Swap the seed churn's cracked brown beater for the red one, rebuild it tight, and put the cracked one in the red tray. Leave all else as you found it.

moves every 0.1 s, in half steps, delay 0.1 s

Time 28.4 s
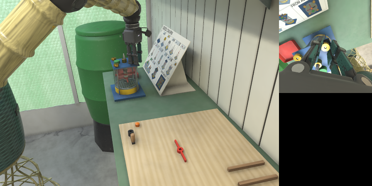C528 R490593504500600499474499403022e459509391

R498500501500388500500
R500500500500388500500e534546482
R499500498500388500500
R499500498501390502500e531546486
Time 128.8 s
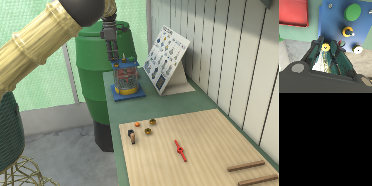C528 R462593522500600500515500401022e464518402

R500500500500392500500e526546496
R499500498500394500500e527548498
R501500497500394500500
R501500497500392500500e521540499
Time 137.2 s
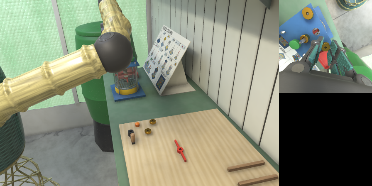C528 R463586521500600500416500554022e479551403

R524458452500532500500e487436443
R539478426500552500500
R548494408501564502500
R551500401501570502500e502486398
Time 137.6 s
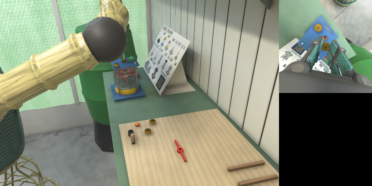C528 R469579509501600500434500575022e476539392

R551500399498572501500e500492397
R551498399498572501500e495492401
R553506400498572501500e491492402
R551514401498572501500e489500404
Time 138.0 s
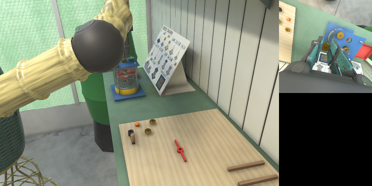C528 R480579487500600501482499598022e476537370

R550528403498574501500e490508406
R549538406500572500500e488512411
R548546408500572500500e487516416
R544554412498572501500e486520420
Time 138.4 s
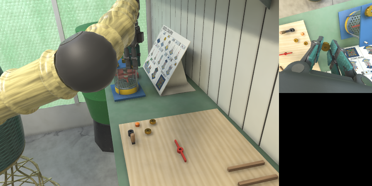C528 R491586466500600501536499593022e474538349

R545556413498572501500e486522425
R546558415497572499500e484524427
R543558414499572498500e481524430
R543556414500572500500e479526431
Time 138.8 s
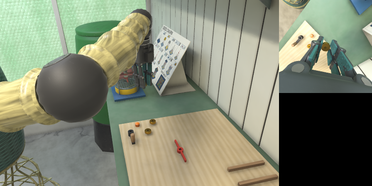C528 R501601445500600500583500556022e469544329

R545556413500572500500e478526434
R546558415500572500500e480528439
R544560416498572501500e479528442
R541562421498572501500e481528449
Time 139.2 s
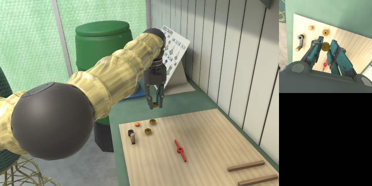C528 R510612428500600500599500512022e466549318

R529572442499568498500e487530462
R518578465499560498500e495528478
R508570485500546500500e502522493
R503548497500532500500e504516499
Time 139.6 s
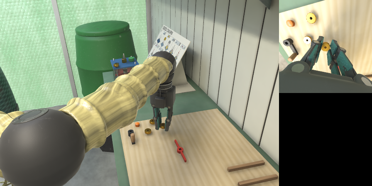C528 R516628417500600500594500465022e463555310

R498528501500518500500
R496518501
hold
hold
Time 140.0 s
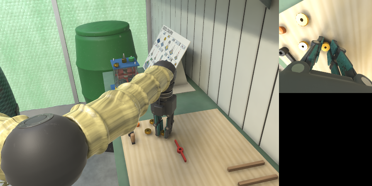C528 R516633417500600500589500454022e463558310

R500502500498500501513
hold
hold
hold
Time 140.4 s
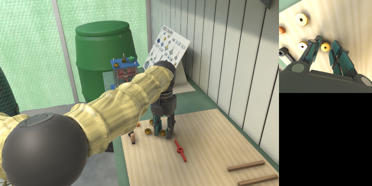C528 R516634417499600500589500454036e464557310

R499496503
R499480503500508500500
R499460503500518500500
R493432511500532500500e494474502
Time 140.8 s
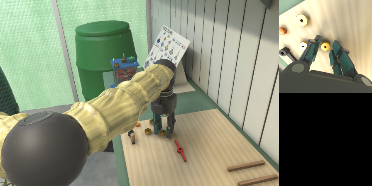C528 R516631417499600500587500450035e464557310

R483414525500544500500e496464512
R470416550500550500500e501452527
R458428571500552500500e509448546
R450436584498554501500e513448557
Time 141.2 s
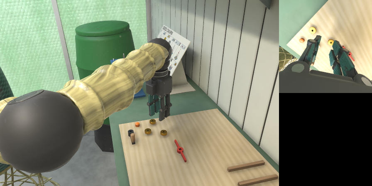C528 R511614424500600500566500425035e463549313

R449440587500554500500e512450563
R449442587500554500500e509446565
R449440587501554502500e506442568
R447440589501554502500e500440571
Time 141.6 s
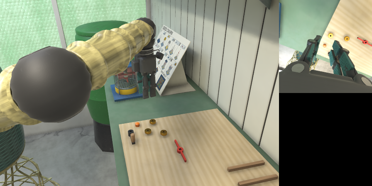C528 R500601443500600500531500405035e465538326

R447442587501554502500e497442573
R448442585500554500500e492440572
R450442586502554499500e489440575
R447446589502554499500e486442578
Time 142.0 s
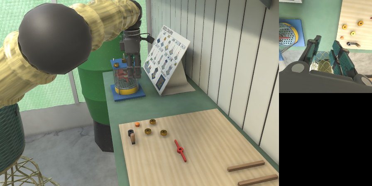C528 R490589461500600500491500400035e465524342

R445454590501554502500e483444582
R445466594501554502500e481446588
R443476597500554500500e480450591
R443488595500552500500e479458589
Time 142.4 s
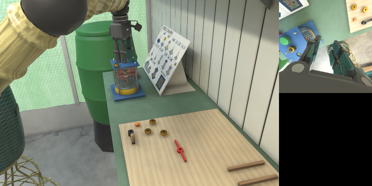C528 R478580481500600500452500412035e461512360

R446498585502548499500e478466581
R462514563502538499500
R477524539502526499500
R489522518503516501500
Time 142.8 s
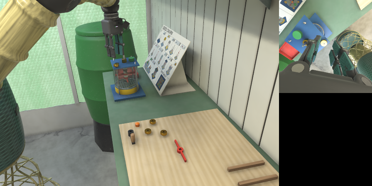C528 R468581497500600499427500432035e457504378

R497516505503510501500
R499508498
hold
R500500500500500500500
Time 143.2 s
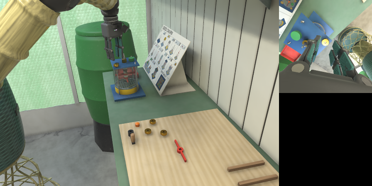C528 R467584499500600500422500437035e456503381

hold
R501500502500502500500
R500504500500510500500
R498510501500522500500e496496506
R498518501500538500500e492492509
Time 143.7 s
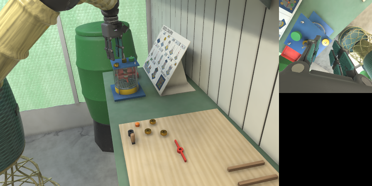C528 R468584499500600500420500439035e456503381

R501526502500544500500e489488512
R501532502500530500500e496494512
R500534500e503504509
R500526500e506506504
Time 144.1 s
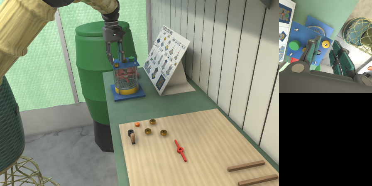C528 R468590499500600500408500462035e454501383

R499514498500500500482e503506503
Re503502501
R498502501
hold
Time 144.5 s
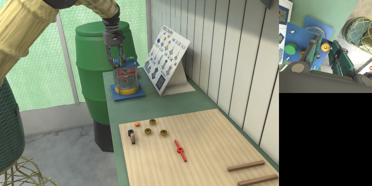C528 R468593499500600500407500463023e455502383

hold
hold
R500500500500454500490e518524492
R500500500500406500500e537546486
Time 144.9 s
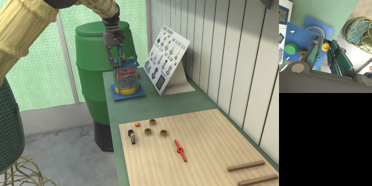C528 R467593499500600500409500459022e455502383

R500500500500388500500e543556484
R500500500500386500500e542556486
R500500500500386500500e538554487
R500500500500388500500e535552491
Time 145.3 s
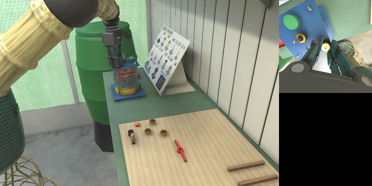C528 R467593499500600500468500405022e463513381

R500500500500390500500
R500500500500392500500e529548492
R500500500500392500500
R502500499501394502500e526548496
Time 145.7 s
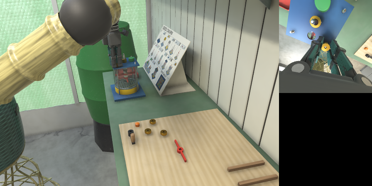C528 R467593499500600500547500412022e470523379

R502500499500394500500e524548496
R502500499500394500500e522546497
R502500499500392500500
R502500499500392500500e518540496
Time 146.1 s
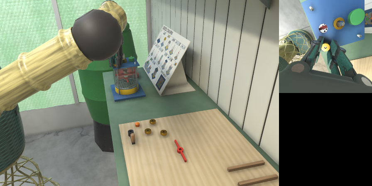C528 R467593499500600500596500472022e475532379

R502502499500394500500e519544500
R502502499500394500500e515540501
R502502499500394500500e514538504
R502502499500394500500
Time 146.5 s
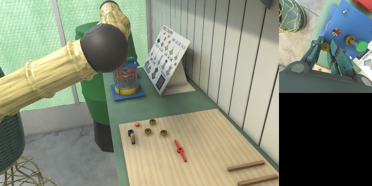C528 R467593499500600500587500549022e478540379

R502502499500392500500e512534504
R502502499500392500500e513538502
R502502499500394500500e511536503
R502502499500394500500e509532503
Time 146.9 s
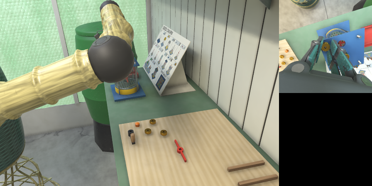C528 R467593499500600500526500597022e481548380

R502502499500394500500e509534503
R502502499500392500500
R502502499500392500500e508530504
R502502499500394500500
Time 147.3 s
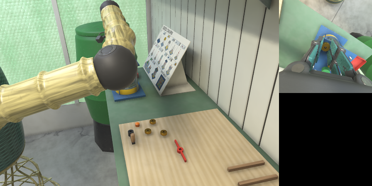C528 R467593499500600500449500586022e482554381

R502502499500400500510e506528506
R502502499500438500500
R500502500500478500500
hold
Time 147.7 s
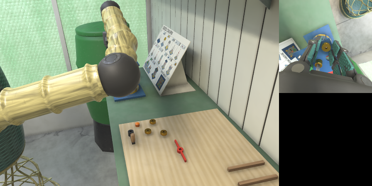C528 R468593499500600500411500545032e484559382

R498498501500506500500
R500500500500544500500e498490494
R500500500500584500500e496480493
R497498499500604500500e494476496
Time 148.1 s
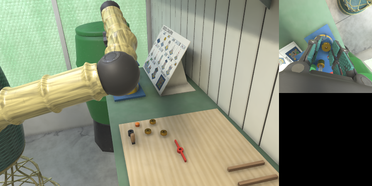C528 R468593499500600500422500563032e483558382

R498498501500608500500
R500500500500608500500e493472492
R500498500500606500500
R500498500500606500500e492472494
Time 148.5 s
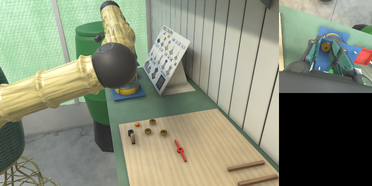C528 R468593499500600500491500600032e482552380

R499498503500606500500e492474494
R499500503500606500500e491472497
R500500500500606500500e490468495
R498498501500608500500e489466493
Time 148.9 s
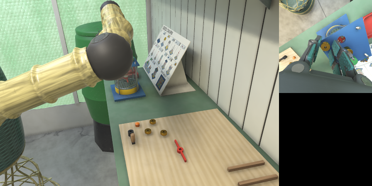C528 R468593499500600500564500577032e480546380

R497500499500608500500e488466496
R500498500500606500500
R500498500500606500500e484464497
R501498502500606500500e485466499
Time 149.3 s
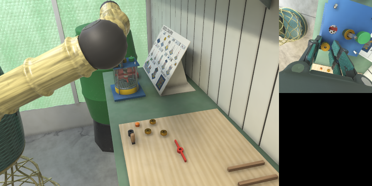C528 R468593499500600500600500507032e477538379

R500500500500606500500e485464499
R500498500500608500500e482460497
R498498501500608500500
R498500501500606500500e477458501
